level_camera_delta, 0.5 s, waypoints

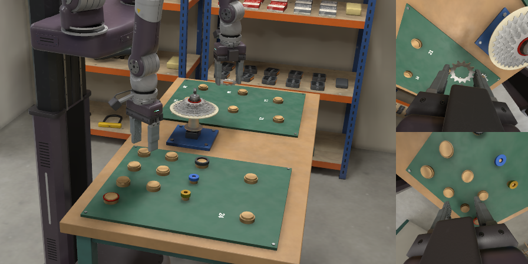R -117 691 1404, 1 100 1, 72 0 -69, 57. L 125 637 1772, 2 100 0, -97 2 -25, 59. Base. Camera 793, 2 42 91, 100 -4 0

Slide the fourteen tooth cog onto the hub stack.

R430553371499501501500 L397468393499498500489 B500500500
